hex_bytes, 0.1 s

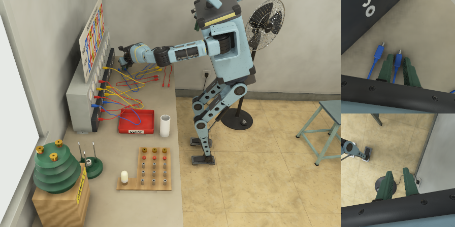R 273 1015 2326, -22 97 -12, -49 0 87, 22. L -258 1099 1800, -26 87 42, 84 -1 55, 22. Base. Camera 1117, 4 64 77, 100 -6 0

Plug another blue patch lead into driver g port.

800800800800800800CD7800800800800800800FFF800800800
